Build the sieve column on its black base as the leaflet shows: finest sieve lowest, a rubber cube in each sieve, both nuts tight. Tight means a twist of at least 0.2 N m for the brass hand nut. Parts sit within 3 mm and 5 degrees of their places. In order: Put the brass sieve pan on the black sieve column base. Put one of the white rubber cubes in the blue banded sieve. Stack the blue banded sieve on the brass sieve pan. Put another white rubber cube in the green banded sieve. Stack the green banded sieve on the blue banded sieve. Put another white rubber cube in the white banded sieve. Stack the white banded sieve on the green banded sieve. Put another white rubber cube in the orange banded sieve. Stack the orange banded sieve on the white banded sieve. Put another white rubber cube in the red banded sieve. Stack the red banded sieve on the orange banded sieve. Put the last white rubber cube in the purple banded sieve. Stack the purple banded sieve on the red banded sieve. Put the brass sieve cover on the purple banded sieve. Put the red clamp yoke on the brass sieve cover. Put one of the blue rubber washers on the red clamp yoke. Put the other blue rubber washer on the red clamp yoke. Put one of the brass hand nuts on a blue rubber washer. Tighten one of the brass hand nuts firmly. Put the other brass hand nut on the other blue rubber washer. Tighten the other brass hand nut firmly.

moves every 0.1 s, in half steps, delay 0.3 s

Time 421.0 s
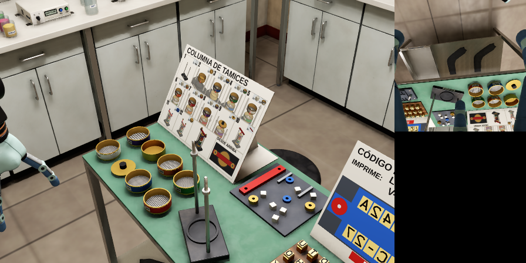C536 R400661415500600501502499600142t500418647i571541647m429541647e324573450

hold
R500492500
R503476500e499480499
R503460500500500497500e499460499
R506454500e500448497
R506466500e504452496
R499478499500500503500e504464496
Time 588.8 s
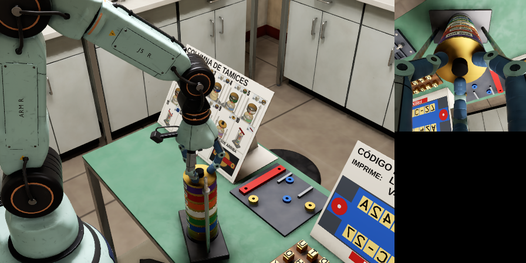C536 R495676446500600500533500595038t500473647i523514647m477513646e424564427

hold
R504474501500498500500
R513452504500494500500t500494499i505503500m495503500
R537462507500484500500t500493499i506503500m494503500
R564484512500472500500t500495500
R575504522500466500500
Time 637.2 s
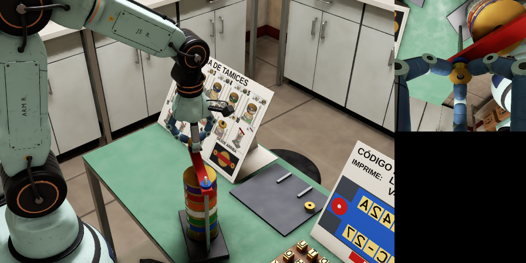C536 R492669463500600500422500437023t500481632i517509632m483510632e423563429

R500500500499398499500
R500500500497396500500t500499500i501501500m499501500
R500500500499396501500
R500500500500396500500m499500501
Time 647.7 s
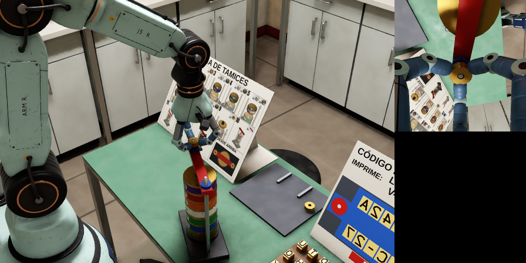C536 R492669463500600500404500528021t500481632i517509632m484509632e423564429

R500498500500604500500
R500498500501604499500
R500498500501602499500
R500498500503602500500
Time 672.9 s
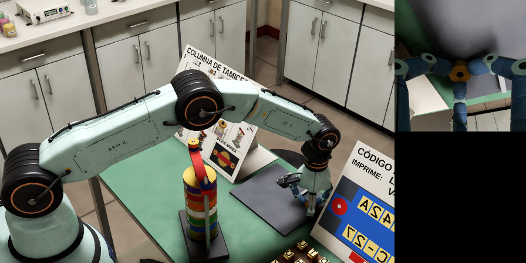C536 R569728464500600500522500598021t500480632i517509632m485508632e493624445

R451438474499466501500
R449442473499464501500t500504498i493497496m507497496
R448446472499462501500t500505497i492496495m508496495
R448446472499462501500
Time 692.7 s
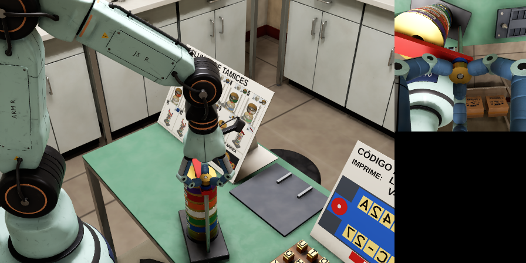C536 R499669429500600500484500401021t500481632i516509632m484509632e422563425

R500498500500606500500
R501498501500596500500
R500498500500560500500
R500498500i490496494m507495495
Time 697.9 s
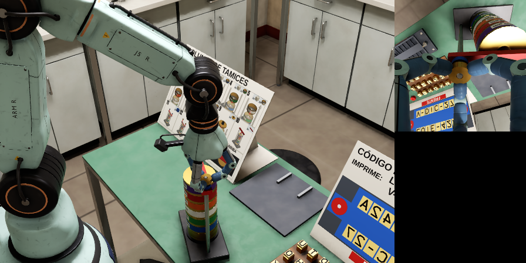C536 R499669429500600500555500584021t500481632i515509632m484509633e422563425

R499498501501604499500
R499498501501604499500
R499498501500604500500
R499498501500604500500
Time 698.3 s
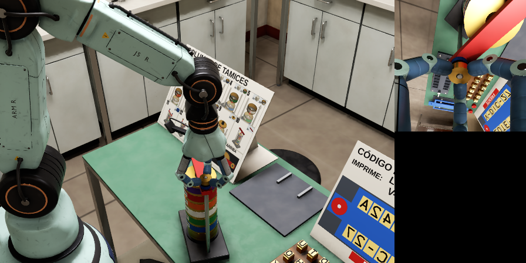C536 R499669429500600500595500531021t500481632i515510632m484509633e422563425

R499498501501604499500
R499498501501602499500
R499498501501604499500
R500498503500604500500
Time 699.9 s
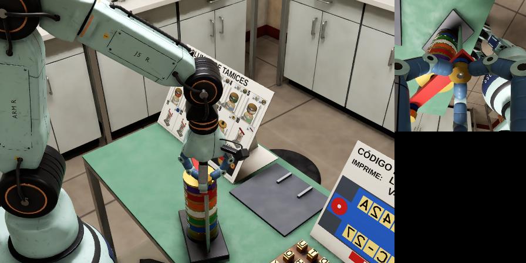C536 R499670429499600500405500470021t500481632i515510633m484509633e423563425

R500498500500500500500
Rt500502499i496498498m505497497
R501500501t500501499i498499499m502499499
R501502501500492500500t500499500i501501500m499501500
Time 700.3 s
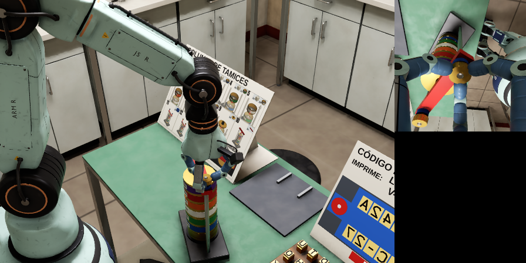C536 R499670429500600500403500474021t500481632i515510633m484509633e422563425

R500502500500456500500t500497500i503502500m497502500
R500502500500418500500t500495501i504502500m496502500
R500500500500402500500t500497500
R500500500499398501500
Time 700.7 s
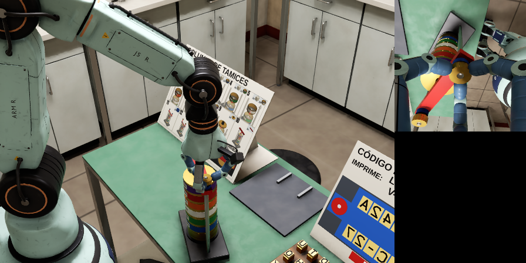C536 R499670429500600500405500468024t500480632i516511633m483510633e422563425

R500500500499396501500i502500500
R500500500499396501500
R500500500500396500500t500499501
R500500500500396500500
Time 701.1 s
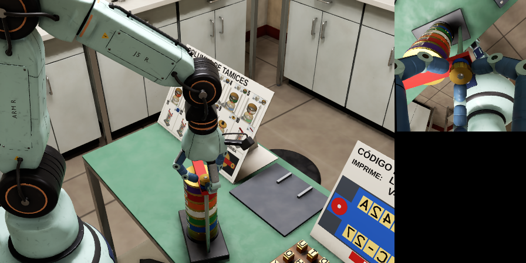C536 R499670429500600500451500413031t500476632i520513633m479512633e423563425

R500500500499396501500
R500500500499396501500
R500500500501398501500
R500500500501398501500
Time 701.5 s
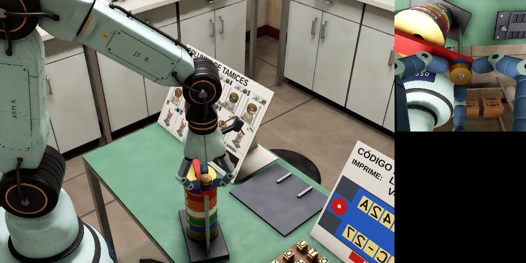C536 R499670429500600500517500401032t500475633i521513633m479512633e422563425

R500500500499398501500
R500500500499396501500
R500500500500396500500
R500500500500396500500
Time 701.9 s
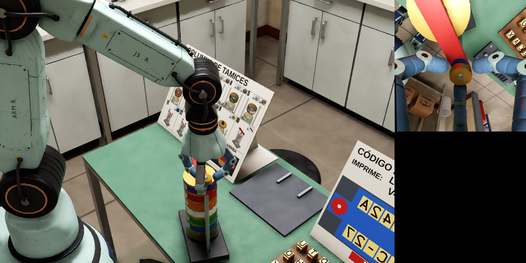C536 R499670429500600500587500450033t500475633i521513633m479512633e423563425

R500500500499396501500
R500500500499398501500
R500500500500396500500
R500500500500396500500
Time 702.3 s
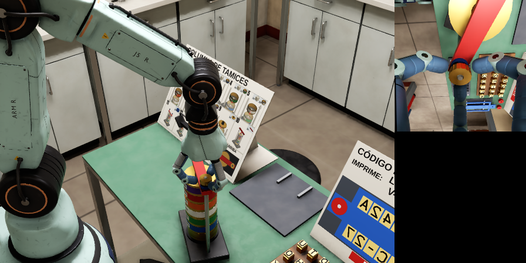C536 R499670429500600500599500517033t500475633i521513633m479512633e422563425

R500500500500396500500
R500500500499396501500
R500500500499396501500
R500500500500396500500
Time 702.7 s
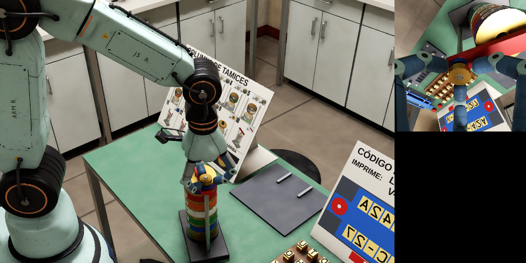C536 R499670429500600500551500586033t500475633i521513633m479512633e422563425

R500500500500398500500
R500500500499396499500t500506500i496497500m505497500
R500500500499398499500
R500500500499398501500i495497500m505497500
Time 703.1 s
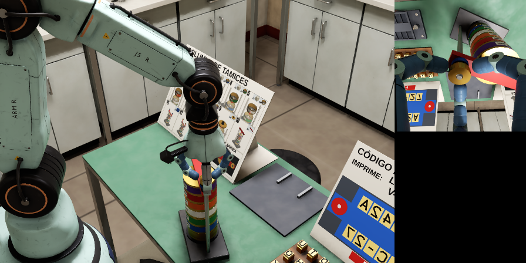C536 R499670429500600501475499597033t500475633i521513633m479512633e423563425

R500500500499396501500t500499499i495497499m505497499
R500500500500410500500t500498499i495497499m501500499
R500500500500484500500t500504497i493496495m508497494
R501500499500564500500t500510494i487492490m515493489
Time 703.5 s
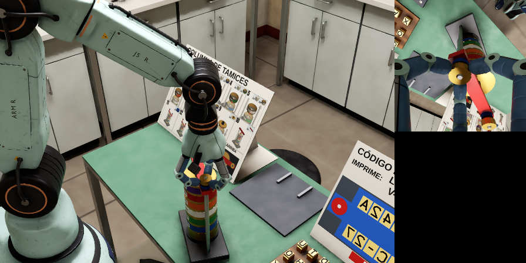C536 R499670429500600500420500560024t500480633i517510633m483509634e423563425

R503500500500602500500t500514492i482489485m520490485
R500498500501608499500
R500498500501608499500m518489486
R499498499500608500500i482490486
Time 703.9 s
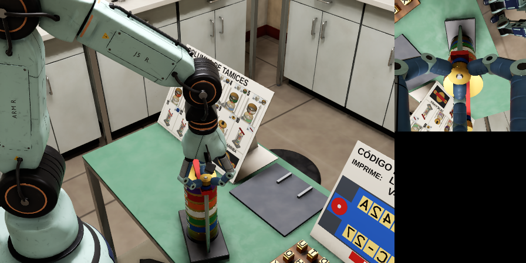C536 R499670429500600500412500548021t500481631i515509632m484509632e423563425

R499498499500608500500
R500498500501608499500i483490487
R500498500501606499500
R499498499503608500500
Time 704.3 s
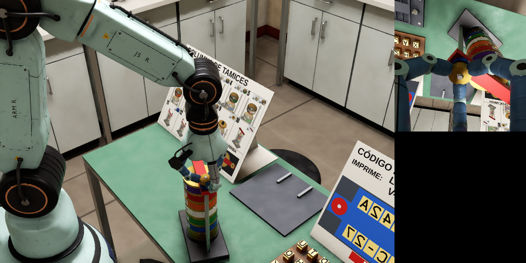C536 R499670429500600499485501599020t500481632i515509632m484508632e423563425

R497498500503606500500
R499498501501606499500
R499498501501606499500
R499498501501608499500
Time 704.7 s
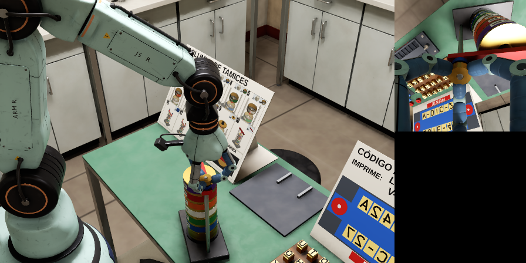C536 R499670429500600500561500579020t500481631i515509632m484508632e423563425

R499498501501608499500
R499498501500608497500
R499498501500608497500
R499498501501608499500
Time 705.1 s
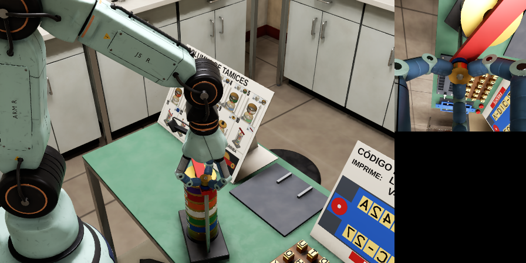C536 R499670429499600500599501512020t500481631i515509632m484508632e423563425

R500498503501608499500
R500498503499608499500m519491486
R500498503499608499500
R501498501501600499500
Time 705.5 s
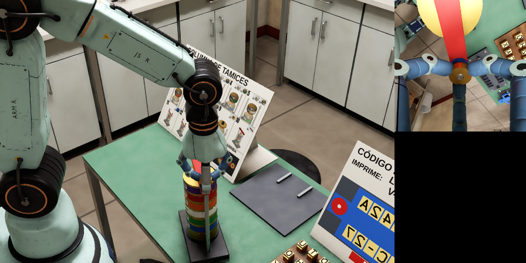C536 R499670429500600500583500444020t500481631i515509632m484508632e423563425

R501498501501562499500
R501498501499524499500i480493486m516488486
hold
Ri479496486m515486486
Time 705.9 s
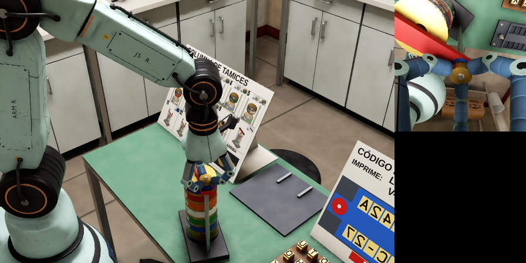C536 R498670429500600500519501402020t500481631i517507632m487510632e423563425

R501498501500506500500
R501498501500534500500m515485486
R500498500500564500500
R500498500500578500500i479497487m514483486
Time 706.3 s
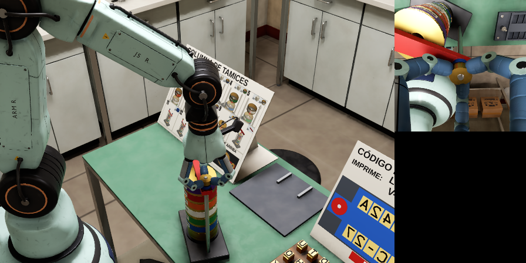C536 R499670429500600500509500400020t500482631i517507632m487511632e423563425

R499498501500576500500i479500487
R499496501499548499500
R499496501499518499500i478502487m512480486
hold
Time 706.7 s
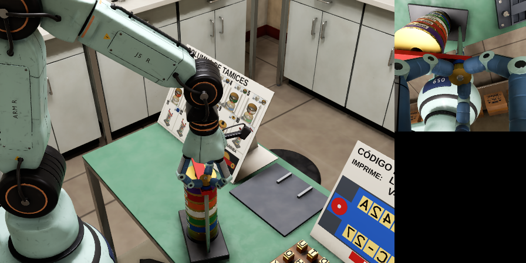C536 R499670429500600500470500404019t500482631i516504632m488513632e423563425

R499498501500502500500i478503487m512479486
R499498501500506500500
R499496501500524500500i477504487m511478485
R499496501500540500500
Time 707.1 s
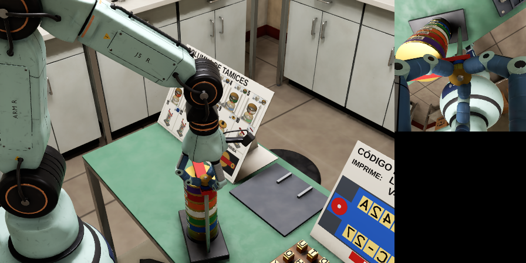C536 R499670429500600500451500413019t500482631i516504632m488513632e423563425

R499498501500532500500i477505487m511477485
hold
hold
R497498503499526499500
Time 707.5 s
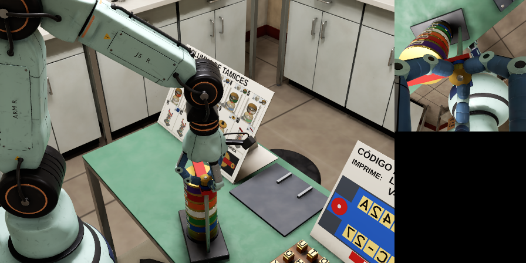C536 R499670429500600500436500423019t500483631i516504632m487513632e423563425

R497498503499546499500
R497498503500534500500i477505487m512477484
hold
hold
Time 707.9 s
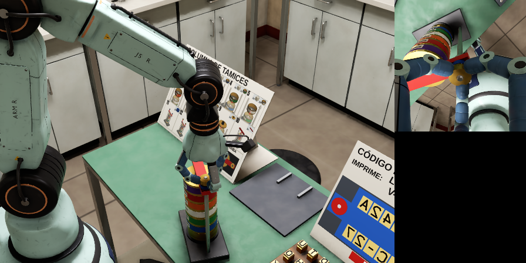C536 R499670429500600500429500429019t500483631i516504632m486512633e423563425

Rt500508494i482502490m512483488
Rt500503498i494500497m504494497
Rt500499500i501501500m499500500
Rt500497500i502503500m497501500
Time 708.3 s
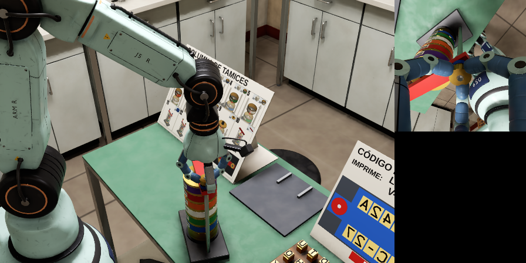C536 R499670429500600500420500440019t500482631i516504632m486512633e423563425

Rt500495500i503504500m495501500
Rt500491501i506508500m491502500
Rt500494501i506508500m492501500
Ri503507500m496500500
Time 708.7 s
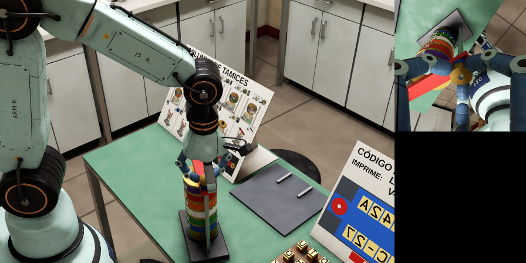C536 R499670429500600500420500440026t500479631i521505633m483514633e423563425

Ri500503500
Rm500499500
R500496500i499500500
R500476500i499500500
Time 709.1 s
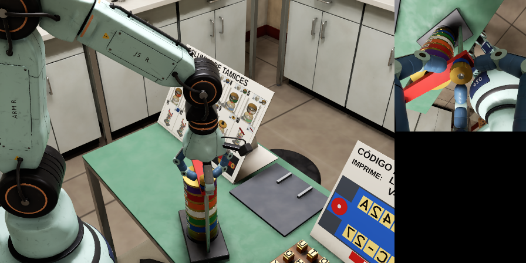C536 R499670429500600500420500440039t500473632i525513633m477514633e423563425

R500452500
R499438499500492500500
R499432499500484500500
R500440500500478500500
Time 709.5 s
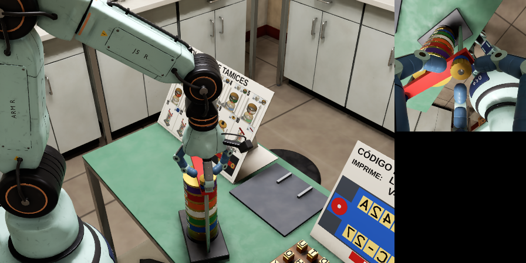C536 R499666429500600500420500440038t500473632i524513632m477514633e422563425

R501450499499474501500
R501460499499474501500
R501470501500480500500
R500484500500488500500
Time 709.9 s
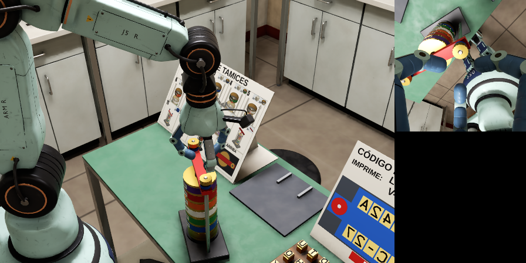C536 R499652429500600500430500429038t500473632i524513632m477514633e415562424

R500494500
hold
hold
hold
